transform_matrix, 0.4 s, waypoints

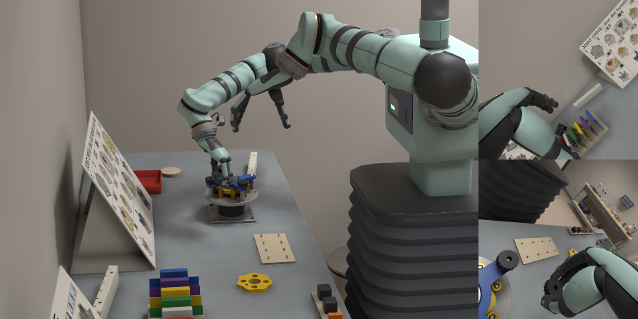R 480 -161 132, -1 -1 -100, -45 89 0, 21, tips 12 23 104, 17 57 105, 3 57 105. L 437 240 404, 0 0 -100, -100 0 0, 81, tips 13 10 103, 18 -89 104, 3 -90 105. Base. Camera 643 1691 859, -11 -93 -34, -99 11 0
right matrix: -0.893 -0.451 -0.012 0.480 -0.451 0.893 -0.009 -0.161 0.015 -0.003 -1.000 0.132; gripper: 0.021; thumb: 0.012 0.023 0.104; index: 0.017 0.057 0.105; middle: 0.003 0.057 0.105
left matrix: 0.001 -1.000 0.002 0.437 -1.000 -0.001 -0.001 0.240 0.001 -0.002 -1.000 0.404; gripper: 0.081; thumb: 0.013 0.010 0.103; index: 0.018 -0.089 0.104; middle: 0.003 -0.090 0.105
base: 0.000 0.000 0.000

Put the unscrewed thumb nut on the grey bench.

right matrix: -0.960 0.281 -0.004 0.522 0.281 0.960 0.000 -0.108 0.004 -0.001 -1.000 0.088; gripper: 0.007; thumb: 0.013 0.032 0.102; index: 0.017 0.051 0.104; middle: 0.004 0.055 0.105
left matrix: 0.001 -1.000 0.003 0.437 -1.000 -0.001 -0.001 0.240 0.001 -0.003 -1.000 0.404
